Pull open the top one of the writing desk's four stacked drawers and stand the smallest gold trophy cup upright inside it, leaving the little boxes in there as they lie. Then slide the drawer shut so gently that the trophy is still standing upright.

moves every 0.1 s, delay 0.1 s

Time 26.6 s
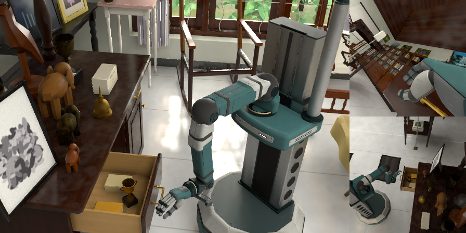C534 R491776488435553445460415466024t515525625i521566626m504563626e530684525

R485506502500502500500t500506500i500493500m500494500
R482502503500503500500t500506500i500493500m500494500
R480499503500503500500t500505500i500492500m500494500
R479499503500503499500t500506500i500492500m500494500
R474500504500504499500t500506500i500493499m500496500
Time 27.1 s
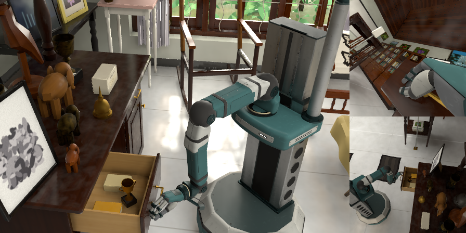C534 R482778489433553448458415468006t515533625i521555627m504553625e527686528

R469500505501504500500t500506500
R465500505500505500500t500506499
R463499505500505500500t500506500
R463500506500505500500t500503499i500498499
R463500506500505500500t500508497i499494498m500499500
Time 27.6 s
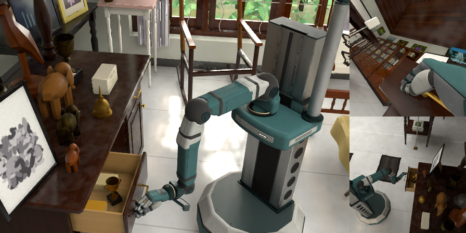C534 R465778491429553454456415471000t515540625i521551626m505549624e523687534

R464500506500504499500t500504498i499497499m500500501
R464500506500504499500
R464500506500504500500
R463500506500504500500
R463500506500504500500
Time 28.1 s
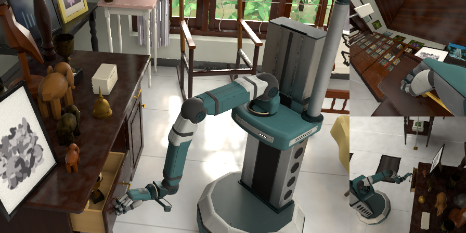C534 R445778494426553459454415474000t515540624i521550625m505548624e520690539

R464499506500504500500
R465499506500503500500
R466500506500503500500
R471500505500503500500
R478500504
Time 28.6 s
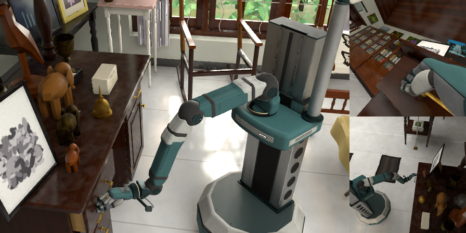C534 R428778496423553463452415477000t515540624i521550625m505548624e518697544

R484499503500501500500
R487500503500501500500
R488500503500501500500
R489500502500501500500
R490500502
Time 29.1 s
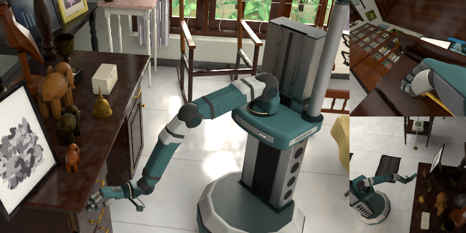C534 R420778497423553465452415478000t515540624i521550625m505547624e518701546

R492500501
R495500501
R498499500500500500500
hold
R499500500
R500500500i500498499m499503501
R506500499t500495501i501507502m499512503
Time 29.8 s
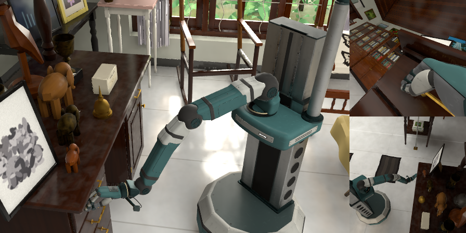C534 R418778498423553466451415478000t515540624i521550625m505547624e518702546

R513499498500499500500t500478502i501523503m499528504
R526498495500498500500t500466501i501532501m500534501
R538497494500497500500t500470499i500532498m500525499
R543494494500496500500i499520497m500518498
R541492494500496500500m500509499
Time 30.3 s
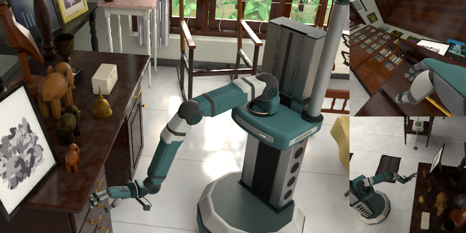C534 R431777496424553463452415477060t515508625i522584627m504582626e518695544

R531493494500497500500
R520496496500498500500
R510498497
hold
hold
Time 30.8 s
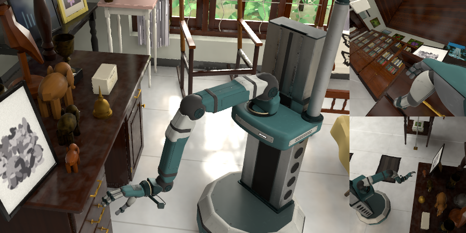C534 R443774494425553460453415475070t515504624i521589625m504589626e520687540

hold
hold
hold
hold
hold
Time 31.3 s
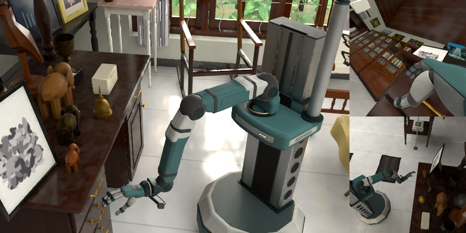C534 R443774494425553460453415475070t515504624i521589625m504589626e520687540

hold
hold
hold
hold
hold
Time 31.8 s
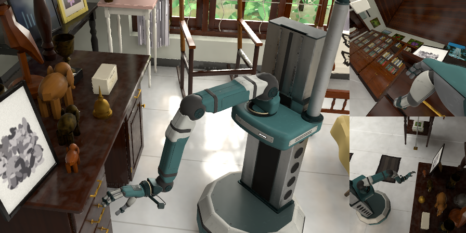C534 R443774494425553460453415475070t515504624i521589625m504589626e520687540

done
